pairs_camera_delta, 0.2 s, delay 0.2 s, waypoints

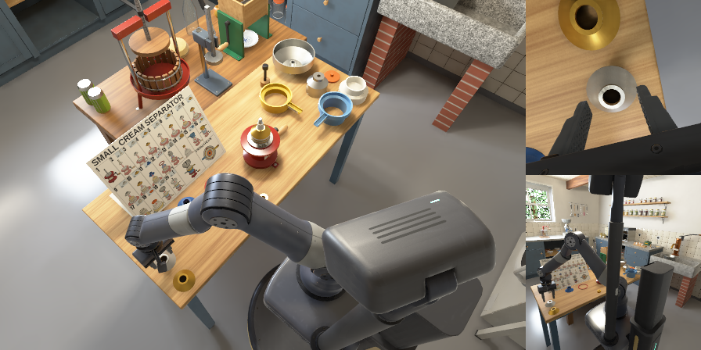R -321 262 1117, -1 52 86, -66 64 -40, 54. Base. Camera 1155, 1 -51 -86

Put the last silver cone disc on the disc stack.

position x=-1 y=+4 z=+15 rotation rx=+0.2 ry=+0.0 rz=-0.6 | base forward=+0 left=+0 turn_left=+0.0
